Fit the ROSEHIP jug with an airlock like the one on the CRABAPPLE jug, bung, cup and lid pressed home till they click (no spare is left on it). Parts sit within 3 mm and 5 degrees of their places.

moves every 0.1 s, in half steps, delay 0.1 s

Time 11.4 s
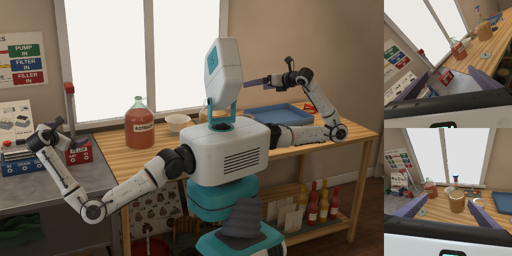C523 R573635704435535568576525560128e659674662 L381662629514527595588541476128e418700545

hold
R500496500 L500496500
R500486500e500486500 L500486500e500486500
R500474500e501474497 L500472500e500472500
R500462500e500462500 L500462500e500462500
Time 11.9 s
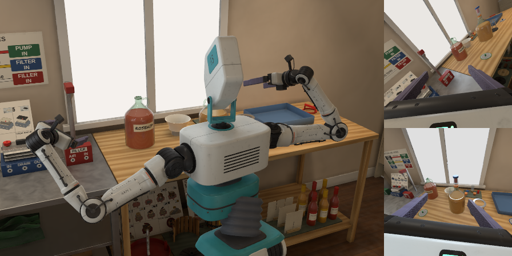C523 R573633704435535568576525560128e659672662 L381660629514527595588541476128e418699545

R500452500e497452510 L500454500e497454499
R500452500e498454511 L500452500e497454499
R500460500e499460504 L500458500e498460501
R500464500e501464497 L500466500e501466502
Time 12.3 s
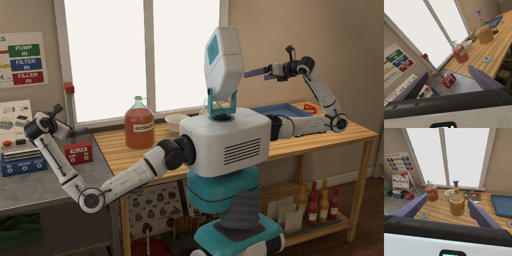C523 R574623704435535568576525560128e659663664 L381650629514527595588541476128e418689545

R500460500e500462500 L500462500e500462500
R500462500e500462500 L500462500e500462500
R500464500e500462500 L500464500e500462500
R500462500e499462498 L500464500e500462500
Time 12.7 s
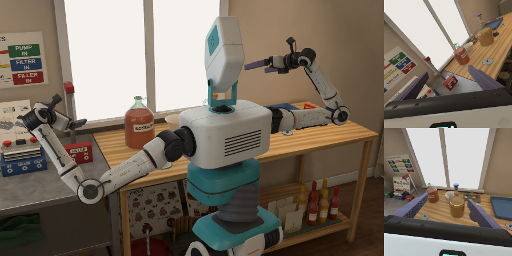C523 R574614704435535568576525560128e659654664 L381641629514527595588541476128e417681545

R500462500e501462497 L500462500e500462500
R500462500e500462500 L500462500e500462500
R500462500e500462500 L500462500e500462500
R500462500e500462500 L500462500e500462500
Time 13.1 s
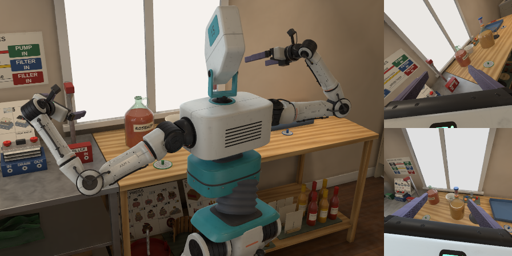C523 R574606704435535568576525560128e659645664 L381633629514527595588541476128e418672545

R500466500e502466495 L500466500e503466501
R500476500e503474484 L500476500e505474502
R499490498e503486484 L500490500
R499498498e501496496
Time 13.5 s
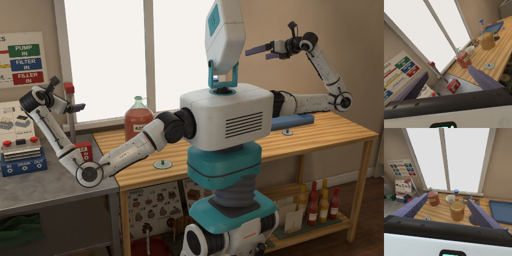C523 R574599704435535568576525560128e659638662 L381626629514527595588541476128e418665545

Re499498503
hold
hold
hold
R501498504
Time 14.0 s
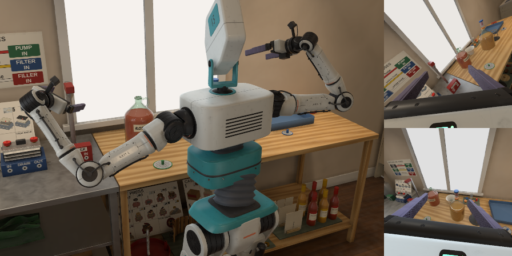C523 R573599704435535568576525560128e659638662 L381627629514527595588541476128e418665545

R503494514e497502516
R505490526499502503500e491498530
R508486542497502503500e486498541
R509482558495504504500e480496551
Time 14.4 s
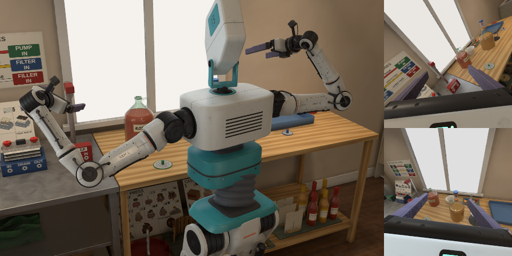C523 R574598707435535568576526560128e658638665 L381626629514527595588541476128e418665545

R506484572494506502500e475490563 Le500498500
R501486582493508498500e471480569
R495486590494510494500e465470571
R491490596492514490500e457464572
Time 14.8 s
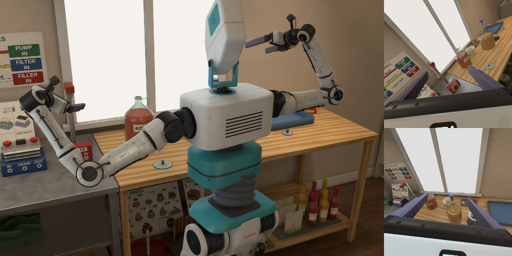C523 R575594725438539568578529555128e651633682 L381626629514527595588541476128e418665545

R487490598493518486500e453456567 Le500500500
R485490592495522480500e452448557
R488486582499524477500e450442547
R493484572500526477500e453442535
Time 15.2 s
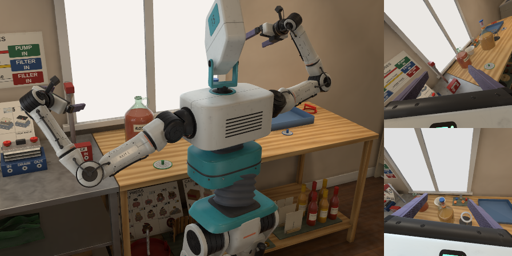C523 R573592743450548572587523544128e643625693 L381626629514527595588541476128e418665545

R500482561503526478500e458446525
R504480547504524480500e463450517
R505480534505522484500e473458507
R508482523504518488500
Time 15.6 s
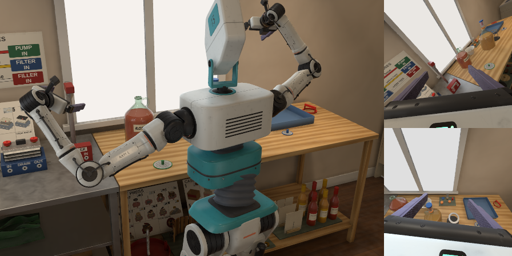C523 R572588757473555579596507527128e633613699 L381626629514527595588541476128e418664545

R506488513504510492500
R502494506502504495500
R501498502
hold
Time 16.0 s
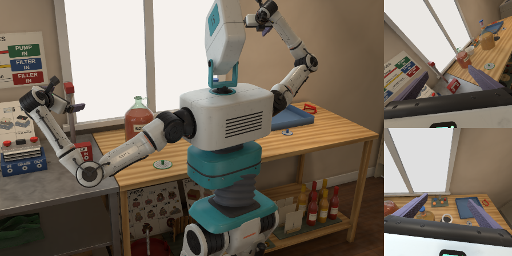C523 R573586760484554583598500519128e630608700 L381626629514527595588541476128e418665545

hold
B500500501
B501500505
B501500511
B502500518
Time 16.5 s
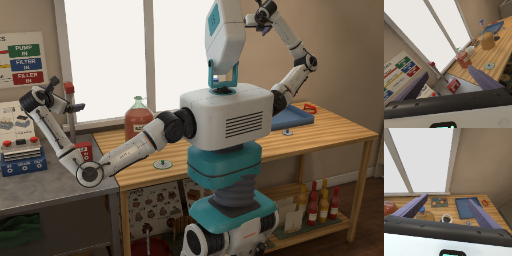C523 R571586761484554583598500520128e628608702 L381626627513527596588541477128e419665543

B503500525
R498500501 L499500498 B504500532
B504500539
B505500545
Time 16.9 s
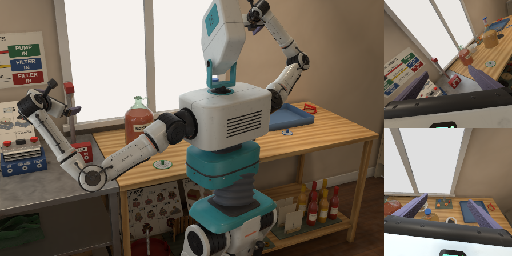C523 R559586764478554581596500527128e620608708 L379626617506527596590541483128e422665537

L499500498 B506500551
R498500501 B507501556
B507501561
B507500565
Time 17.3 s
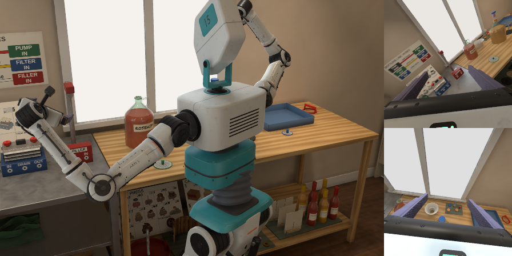C523 R532586767465554577591500541128e601608721 L377626594491527596591541497128e432665521

R499500498 B508500569
L502500499 B509501572
B509501576
B509501578
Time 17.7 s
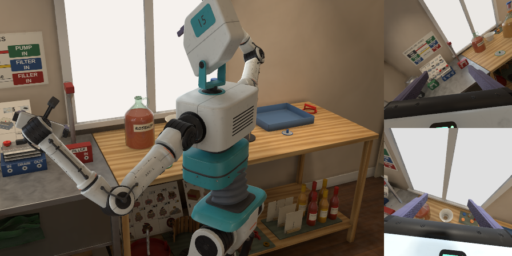C523 R489586763448554566578500562128e563608737 L381626557468527591589541520128e455665498

B509501580
B509500581
B509500581
B509501581
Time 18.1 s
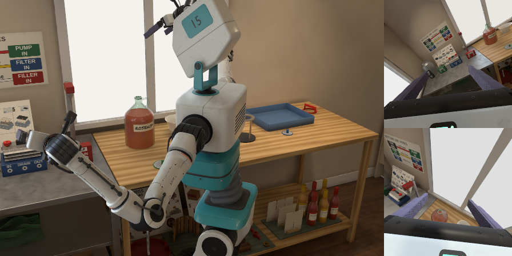C523 R447586748433554551560499580128e525608742 L394627522446526580581541541128e481665484

B509501581
R499498498 B509501580
B509501577
B509500574
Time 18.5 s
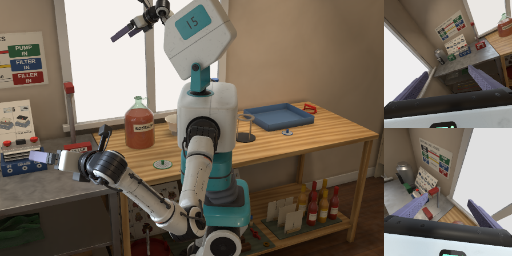C523 R415586727424554535541499591128e497608739 L413627495430526566570541558128e502665477

B508500572
B508500569
B508501564
B507501559
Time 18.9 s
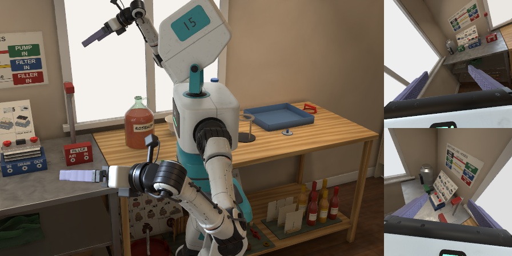C523 R387586699418554517520499598128e464608729 L437626472417526549555541572128e529665475

R501500502 B506500554
B505500549
L499498503 B505500543
B504500537
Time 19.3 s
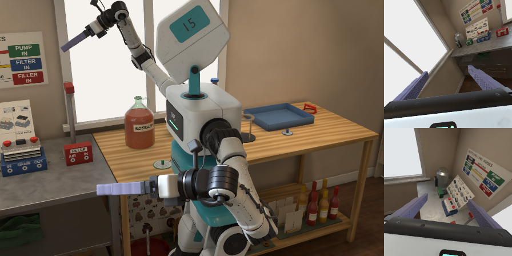C523 R369586671416554501501499600128e438608714 L462626458409527532541541582128e552665478

R500500500 B504500530
B503500523
R501500502 L498500501 B502500517
R501500504 L496500501 B501500510
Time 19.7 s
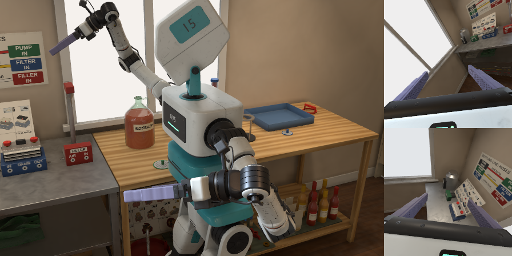C523 R363586657416554494492499600128e429608706 L473626452407527524534541585128e561665480

B499500503
B491500500
B480500500
R507498502498500501500 B468500501
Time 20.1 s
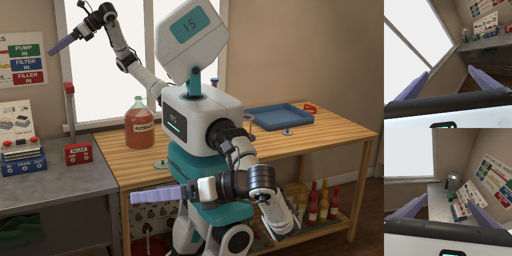C523 R363586656416554493491499600128e430608707 L475627452407527523533541585128e563664481

B457500501
B448500501
B442500500
B439500500
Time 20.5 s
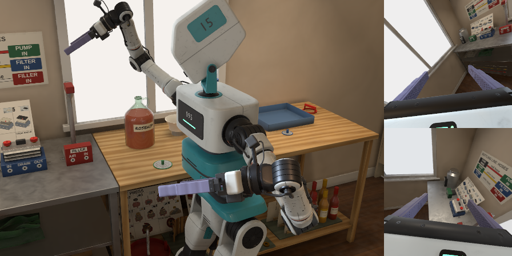C523 R380586664416554492491500600128e446608715 L492627461406527523533541585128e579664489

B439500501
B441500501
R497500499 B445500501
B452500501
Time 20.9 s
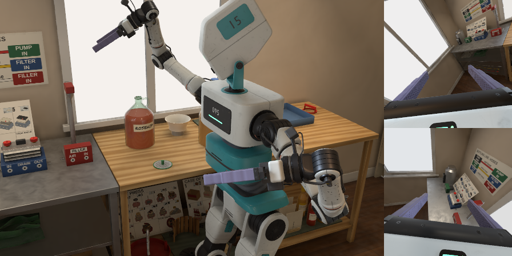C523 R407586678416554492491500600128e475609730 L520626475406527523532541585128e609665505

B462500500
B473500500
B484500500
B495500498
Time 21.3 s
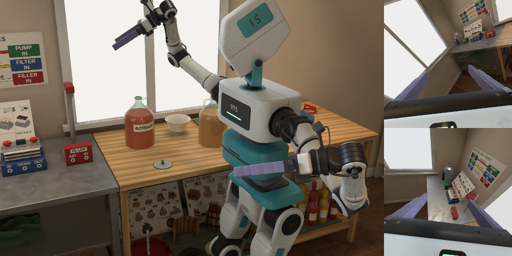C523 R421585684416554492491500600128e486608735 L534626481406526522532541585128e620665510

B501500491
B501500479
L498500501 B500500467
R504498505 B499500456
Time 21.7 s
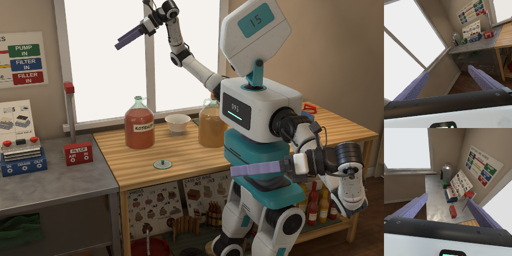C523 R422586689416554495494500600128e490608738 L529627483407527525535541584128e617665509

R501500504 B499500446
R501502502 L498500501 B500500438
R501500502 B500500432
R501500502 L498500501 B500500429
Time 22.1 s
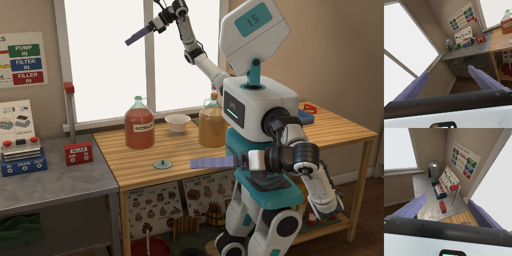C523 R434586714416554508510500599128e508609751 L505626493412527540548541577128e596664504

B500500427
B500500426
B500500428
B500500433
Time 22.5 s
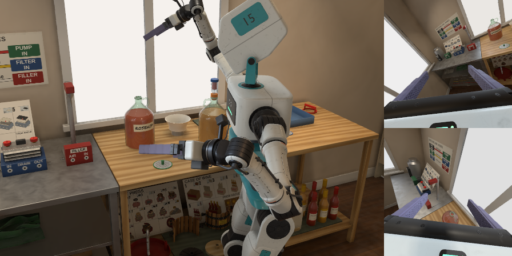C523 R455586745420554527532500595128e536609764 L474627513424527559565541564128e565664503

B500500439
B500500447
B500500457
R497500499 L502500499 B500500468
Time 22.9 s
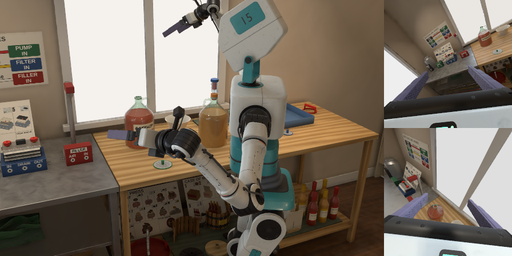C523 R478586766427554542550500587128e561609770 L452626535437527573576541551128e540664508

L501500497 B500500479
L501500497
R497500497 L501500497
hold
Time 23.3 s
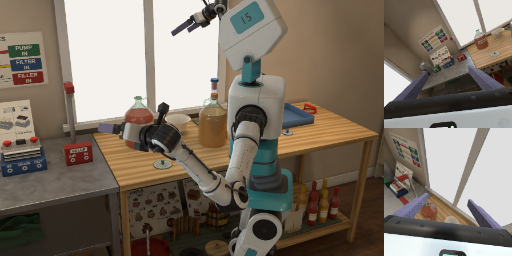C523 R487586773430554547556500583128e570609770 L446626544442527577579541546128e531664511

R500500500
hold
hold
hold
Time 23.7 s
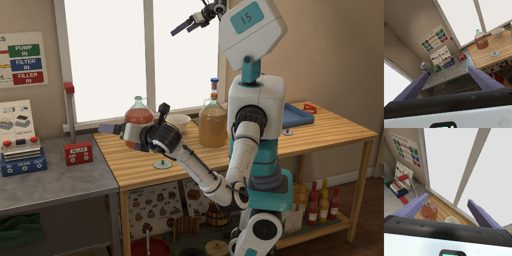C523 R487586772430554547556500583128e569609770 L446626544442527577579541546128e532664511

hold
R515512518497502499460
R531528540495504498460
R542544555492506496460
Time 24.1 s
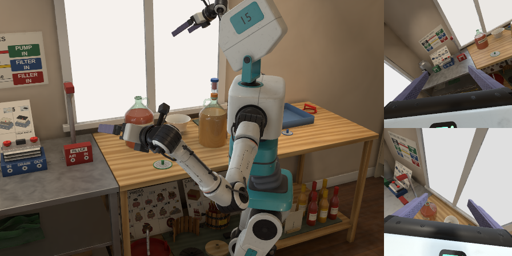C523 R489588775431555547557501582128e571610771 L446627543442527577579541546128e531664511

R549556562490510495500
R549566562489512493500
R548570560489512491460
R547574556487512492465
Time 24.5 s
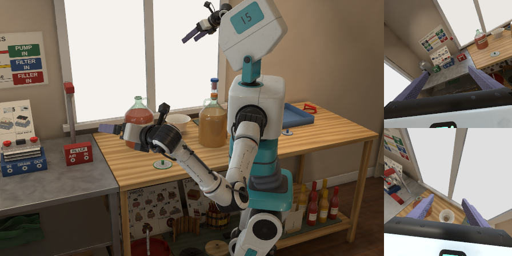C523 R499601789437561547563505578088e580620774 L446626544442527577579541546128e531664511

R544576555487514492500
R543578553487514492500
R543580551487516492500
R543580551487516492500
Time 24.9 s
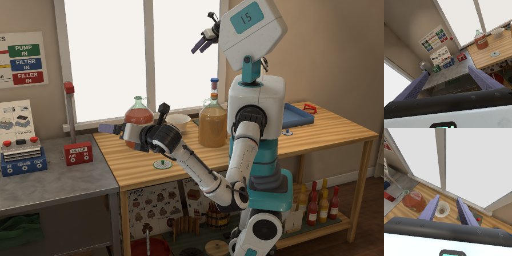C523 R509618801445569547571508570055e589631775 L446626544442527577579541546128e531664511

R540582550487516492500
R540584548489518491500
R539584546488518489500e528530490
R541582545488518489500e526526491
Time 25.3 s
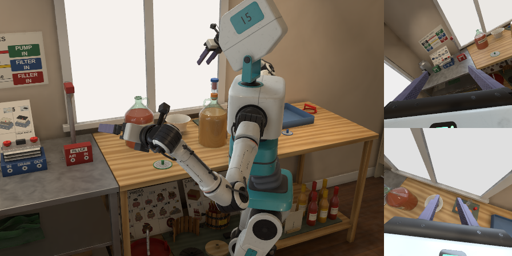C523 R518637812456577546580510559055e598638773 L446626544442527577579541546128e531664511

R539582546489518491500e522526490
R539584546489518491500e524522490
R539584546489518493500e524516490
R540586543490518491500e520512491
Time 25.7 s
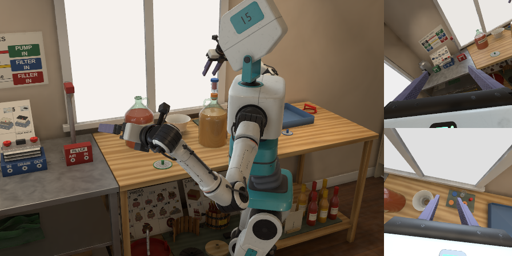C523 R527656822468584544588509547055e604644771 L446626544442527577579541546128e531664511

R540582543492518490500e516508492
R538582544493518492500e514508493
R539584546494516494500e513508494
R539582546494516494500e509506495
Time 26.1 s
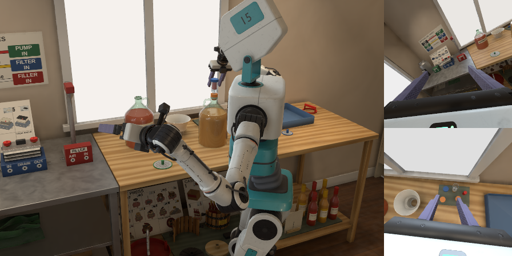C523 R537677834481589541594505532055e608646769 L446626544442527577579541546128e531665511

R539580546494516494500
R539578546496514493500
R536574545496512493500
R529558536498508494500
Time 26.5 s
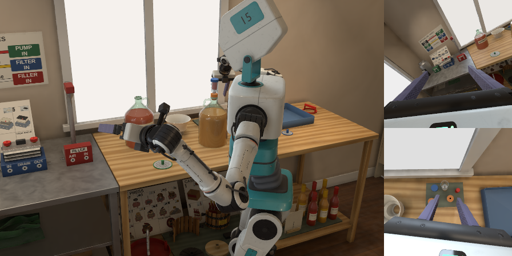C523 R545693843490592539597502522055e608646769 L446626544442527577579541546128e531664511

R521540524499506498500
R510520511
hold
hold
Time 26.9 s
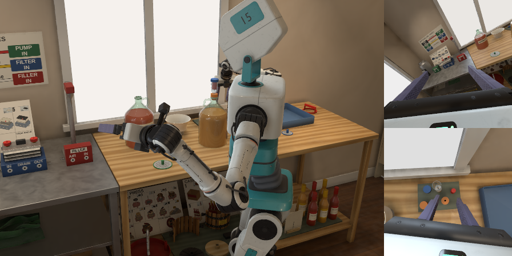C523 R548701847492592538598501519055e607645769 L446626544442527577579541546128e531664511

hold
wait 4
R492526503499498498500
R487554505e489502504
R489572504500498500500e491506503
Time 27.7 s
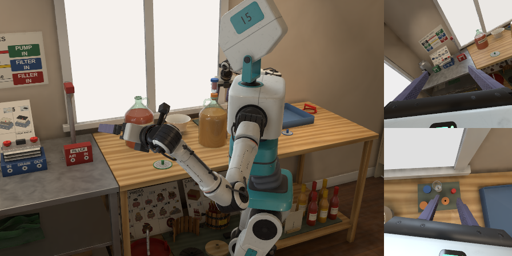C523 R548703848493592538598500519055e607645770 L446626543442527577579541546128e531664511

R494580502
R498582501
R498576501
R500560500
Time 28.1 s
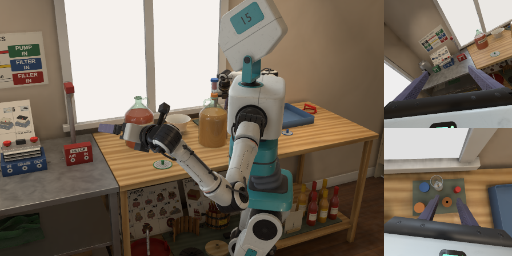C523 R546722848493592538598500520055e603644771 L446626544442527577579541546128e531665511

R502540499e486486507
R501520497
hold
hold
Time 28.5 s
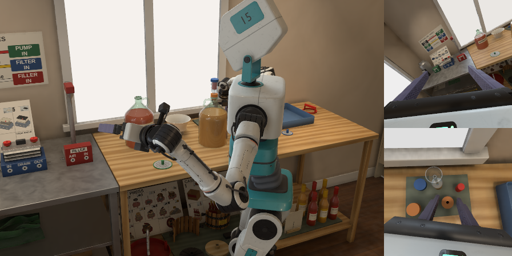C523 R546730848493592538598500520055e601642772 L446626544442527577579541546128e531664511

hold
R500500500500500500475
hold
hold
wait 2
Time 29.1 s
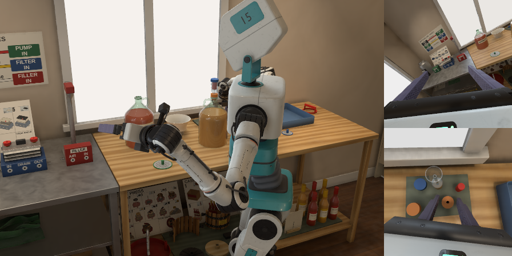C523 R546730848492592538598500520045e601642772 L446626544442527577579541546128e532664511

hold
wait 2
R500498500500500500493
R500498500500500500504
hold
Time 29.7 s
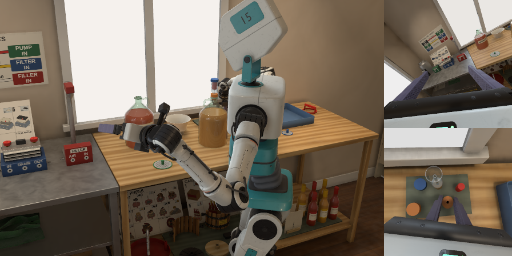C523 R546730848492592538598500520034e601642772 L446626544442527577579541546128e532664511

hold
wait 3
R500476500
R497448499500498500500
R485426488500494500500
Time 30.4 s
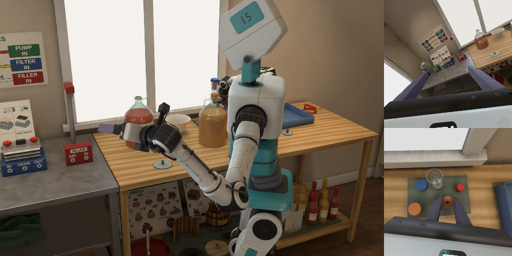C523 R546724848492592538598500521034e603642771 L446626544442527577579541546128e531664511

R471416476500490500500
R459418466499488498500
R450422458499486498500
R442426454500484500500e491502503
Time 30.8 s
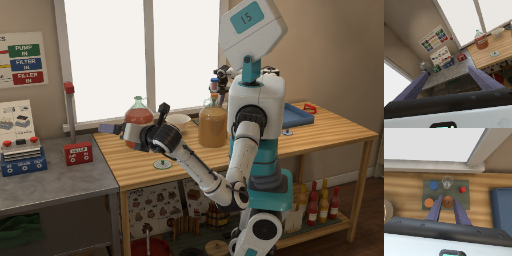C523 R539708842489592537596500528034e605642770 L446626544442527577579541546128e532664511

R439430453500484500500
R438434449500482500500
R436436448500482500500
R433438447498482501500
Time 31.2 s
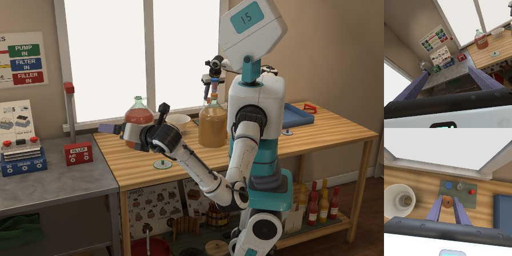C523 R524690830484592536591500542034e601641772 L446626544442527577579541546128e532664511

R432442445497480499500
R432444443499478498500
R431446441500478500500
R429448442500480500500
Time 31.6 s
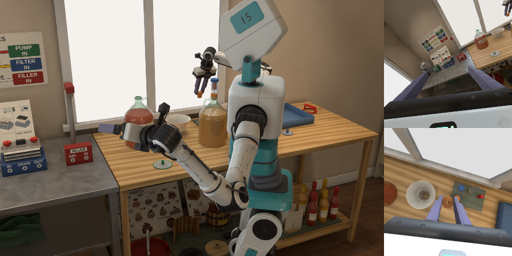C523 R509677817479592533583499556034e592636774 L446626544442527577579541546128e532664511

R429450442498480501500
R429452440498480501500
R426456439501478502500
R426460439501478502500
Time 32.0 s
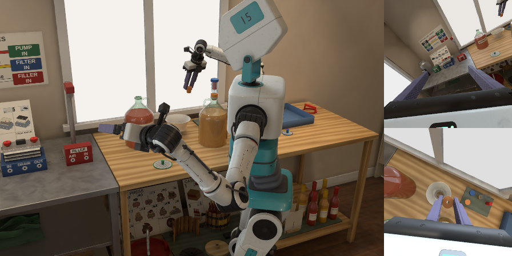C523 R494668805474592529574500567034e583632776 L446626544442527577579541546128e532664511

R425462437500480500500e444466496
R423466436500480500500e438460492
R423470436500480500500
R423476436498482501500
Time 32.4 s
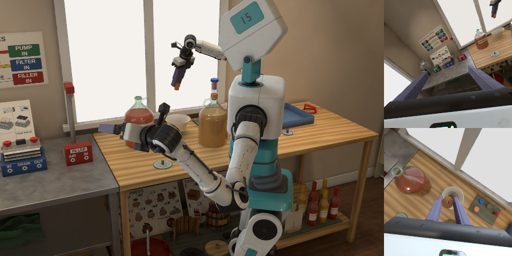C523 R477660791470592525562499578034e570624775 L446627544442527577579541546128e531665511

R420482434499482503500
R420488434501482502500
R420492434501484502500
R422500434501486502500
